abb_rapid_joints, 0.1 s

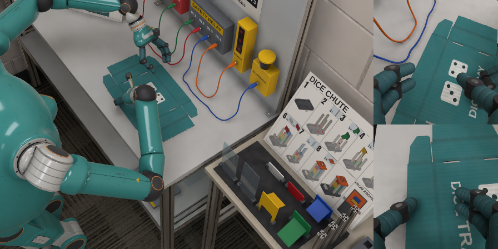R joints 61 32 -42 103 67 -69 67, 461 63 24, 8 66 -75, 100 -8 4, 50, tips 0 -34 145, 12 33 147, -12 34 147. L joints 88 55 -66 79 111 -56 53, 603 72 102, 13 -63 -76, -96 -28 7, 55, tips 0 37 145, 12 -35 147, -12 -35 147. Torso joints 441. Base. Camera -88 -1018 1527, 35 46 -81, 82 -58 3
T_ROB_R: MoveAbsJ [60.5,31.7,-42.0,103.4,67.0,-68.8,67.3], vmax, fine, tool0;
T_ROB_R: g_MoveTo 50.1;
T_ROB_R: Set_thumb [0.0,-33.6,145.3];
T_ROB_R: Set_index [11.5,33.4,146.6];
T_ROB_R: Set_middle [-11.5,33.9,146.6];
T_ROB_L: MoveAbsJ [88.1,54.6,-65.5,79.4,111.3,-56.4,52.7], vmax, fine, tool0;
T_ROB_L: g_MoveTo 54.9;
T_ROB_L: Set_thumb [0.0,36.9,145.3];
T_ROB_L: Set_index [11.5,-35.1,146.7];
T_ROB_L: Set_middle [-11.5,-35.1,146.7];
Set_torso [441.2];
Set_base [0.0,0.0,0.0];

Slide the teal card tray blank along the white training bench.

T_ROB_R: MoveAbsJ [60.6,31.0,-42.3,102.4,67.3,-68.9,67.2], vmax, fine, tool0;
T_ROB_R: g_MoveTo 50.0;
T_ROB_R: Set_thumb [0.0,-33.5,145.3];
T_ROB_R: Set_index [11.5,33.7,147.3];
T_ROB_R: Set_middle [-11.5,31.9,147.6];
T_ROB_L: MoveAbsJ [88.0,54.9,-65.3,79.7,111.3,-56.3,52.7], vmax, fine, tool0;
T_ROB_L: g_MoveTo 55.2;
T_ROB_L: Set_index [11.5,-35.8,146.1];
T_ROB_L: Set_middle [-11.5,-35.8,146.1];
Set_base [0.0,-0.1,0.0];
